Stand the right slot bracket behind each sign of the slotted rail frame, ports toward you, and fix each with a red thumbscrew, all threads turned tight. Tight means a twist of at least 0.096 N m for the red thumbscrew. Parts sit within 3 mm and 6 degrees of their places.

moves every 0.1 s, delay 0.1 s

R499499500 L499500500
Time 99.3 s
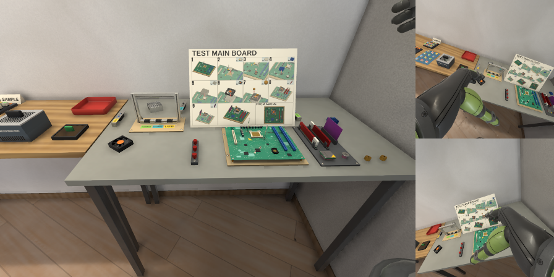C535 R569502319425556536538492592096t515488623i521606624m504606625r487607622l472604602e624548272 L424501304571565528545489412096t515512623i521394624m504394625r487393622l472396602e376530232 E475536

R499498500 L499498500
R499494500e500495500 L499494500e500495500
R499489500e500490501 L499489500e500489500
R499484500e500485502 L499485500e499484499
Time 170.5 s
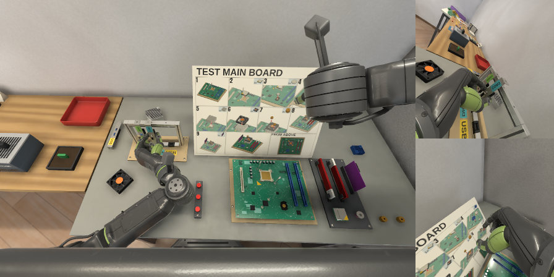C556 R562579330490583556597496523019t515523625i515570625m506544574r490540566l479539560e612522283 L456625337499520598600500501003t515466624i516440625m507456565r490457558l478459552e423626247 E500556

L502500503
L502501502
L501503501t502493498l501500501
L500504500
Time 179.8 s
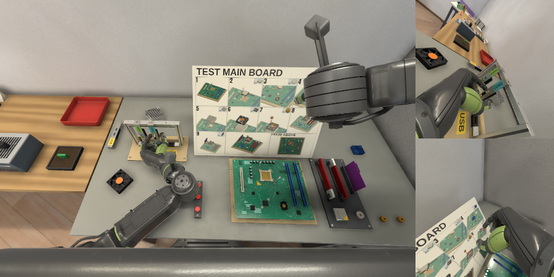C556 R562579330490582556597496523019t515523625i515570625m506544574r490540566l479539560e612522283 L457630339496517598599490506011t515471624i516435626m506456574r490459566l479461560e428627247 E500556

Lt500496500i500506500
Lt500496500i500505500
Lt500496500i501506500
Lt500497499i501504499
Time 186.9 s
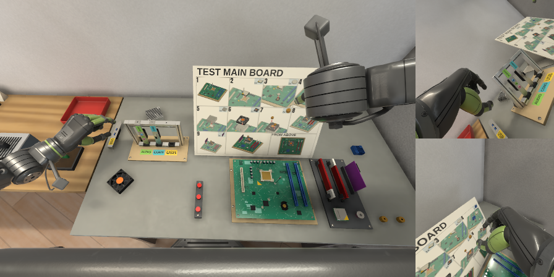C556 R562579330491583556597496523019t515523625i515570625m506544574r490540566l479539560e612522283 L422618340539569561444570456019t515477624i515430625m506456574r490460566l479461559e367559245 E500556

L495507502500512516500
L495507502500512516500
L495507502501511516500
L495507502501511516500
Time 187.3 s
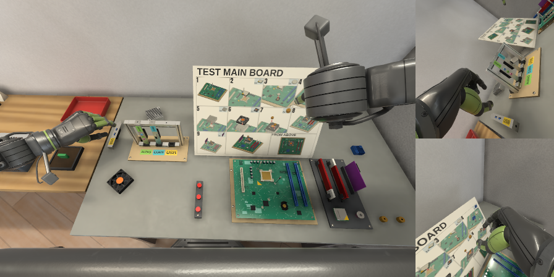C556 R562579330491583556597496523019t515523625i515570625m506544574r490540566l479539560e612522283 L419622341531577556423555467019t515477624i515430625m506456574r490460566l479461559e367560247 E500556

L495506502500512517500
L495506502500512517500
L496507502500511516500
L496506503500511516500
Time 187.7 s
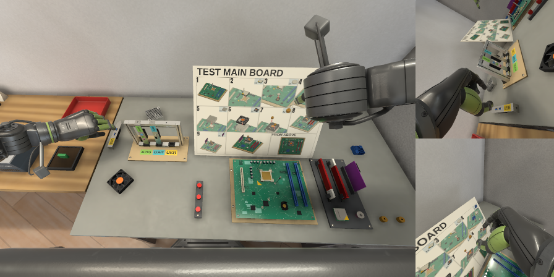C556 R562579330491583556597496523019t515523625i515570625m506544574r490540566l479539560e612522283 L416626343521583552408535482019t515477624i515430625m506456574r490460566l479461559e368562251 E500556

L496505503500511516500
L497505502500511515500
L498505501500510514500
L498503501500508512500
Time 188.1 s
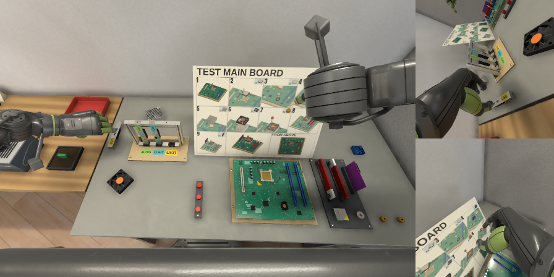C556 R562579330491583556597496523019t515523625i515570625m506544574r490540566l479539560e612522283 L415628344512586550401516496019t515477624i515430625m506456574r490460566l479461559e369563254 E500556

L498502501501506510500
L499501501501505508500
L500500500500504505500
L500500499500502503500
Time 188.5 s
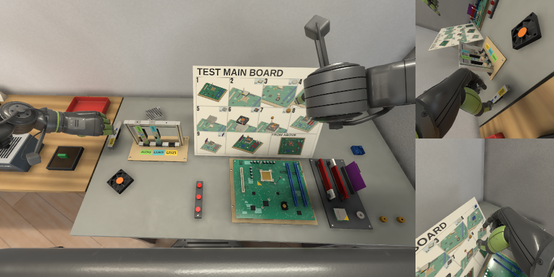C556 R562579330491583556597496523019t515523625i515570625m506544574r490540566l479539560e612522283 L413630345505586550400502505019t515477624i515430625m506456574r490460566l479461559e370563257 E500556

L500499499500501502500
hold
hold
L501499499
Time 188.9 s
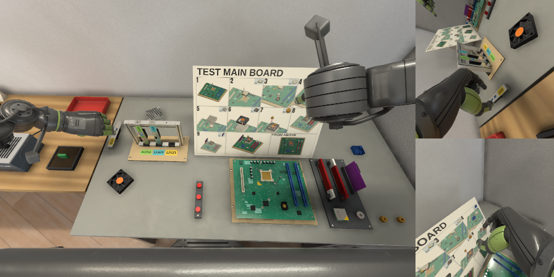C556 R562579330491583556597496523019t515523625i515570625m506544574r490540566l479539560e612522283 L413630345503587550400500506019t515477624i515430625m506456574r490460566l479461559e370563257 E500556

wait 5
L502498500
hold
L502499499
hold
L501499499
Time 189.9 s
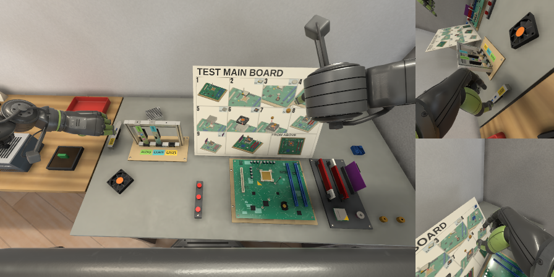C556 R562579330491583556597496523019t515523625i515570625m506544574r490540566l479539560e612522283 L414630345504587550400500506019t515477624i515430625m506456574r490460566l479461559e370563258 E500556

L501499500t501497500i500503500
L501503502t501495500m500500499
L502508505t500498500m500501500
L503517509501501499500t500495499i500503499m500500499
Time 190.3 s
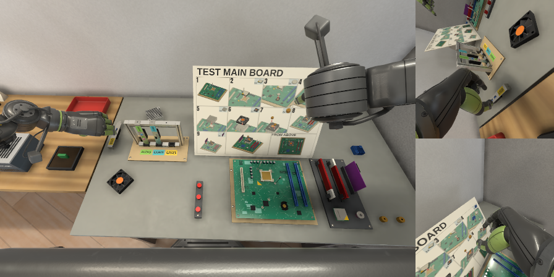C556 R562579330491582556597496523019t515523625i515570625m506544574r490540566l479539560e612522283 L414632346504587550400500506014t515473624i515432625m506457574r490460566l479461559e370565259 E500556

L502523513t500501500i499500500m500500501
L502522512
L502516509i500499501
L502509505
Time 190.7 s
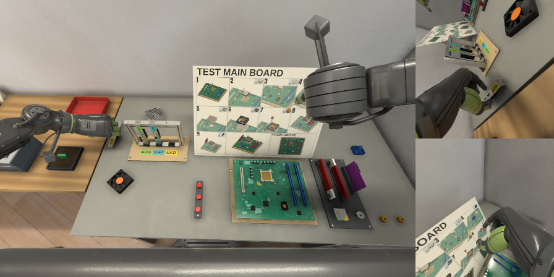C556 R562579330491583556597496523019t515523625i515570625m506544574r490540566l479539560e612522282 L415641351505586550400501507015t515474624i515432625m506457574r490460566l479461559e374571264 E500556

L501503501
L500500499
L500499499
hold
Lt500495500i500505500
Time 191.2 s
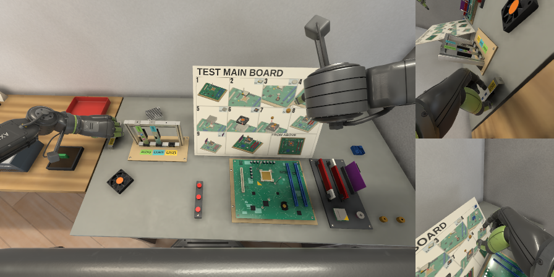C556 R562579330491582556597496523019t515523625i515570625m506544574r490540566l479539560e612522283 L414642352505586550400501507015t515474624i515432626m506457575r490460566l479461559e374572265 E500556

hold
Li500506500
Lt500496500i500506500
Lt500496500i501506500
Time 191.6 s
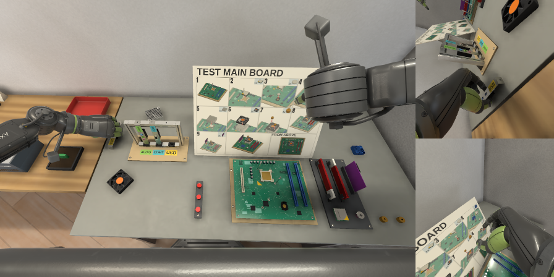C556 R562579330491583556597496523019t515523625i515570625m506544574r490540566l479539560e612522282 L415642352505586550400501507007t515469624i515438626m506457575r490460566l479461559e374572265 E500556

Li501506500
Lt500499500i501503499
Lt500494498i501507497m500500498r500500499
Lt501488496i502512495m500500497r500500497l500500497
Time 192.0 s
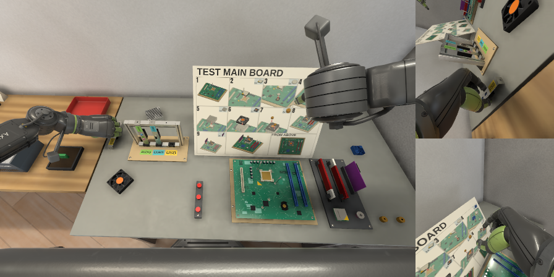C556 R562579330491583556597496523019t515523625i515570625m506544574r490540566l479539560e612522283 L415642352505586550400501507004t515468625i516441626m506456574r490460566l479461559e374572265 E500556

Lt501485495i502514495l501500497
Lm500500497r500500497
L501499499m500500497r500500497l501499498
L501500499t502487496m500500497l500500498
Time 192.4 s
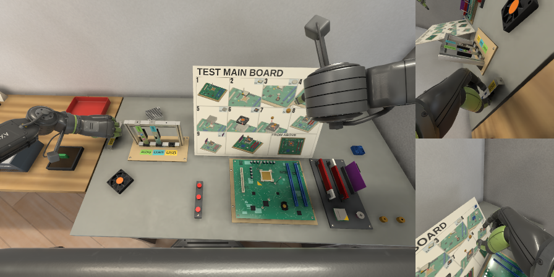C556 R562579330491583556597496523019t515523625i515570625m506544574r490540566l479539560e612522282 L414642352505586550400501507003t515467624i516442625m506456571r490460562l479461556e374572265 E500556

Lm500500497r500500497l500500498
L501500499m500500497r500500497l500500498
hold
Lm500500497r500499498l500499498
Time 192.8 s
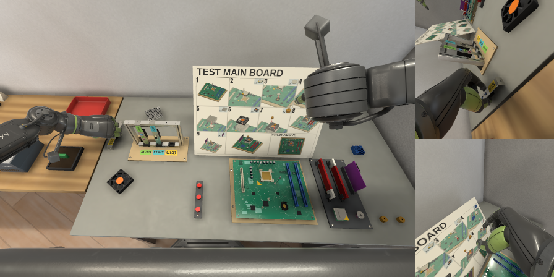C556 R562579330491582556597496523019t515523625i515570625m506544574r490540566l479539560e612522283 L415643352505586551400501507003t515467624i516442625m507456566r491460558l479460553e374572265 E500556

hold
L501498499
L501495499m500499498r499499499l500499499
L500490500500498498500
L500485500499495495500
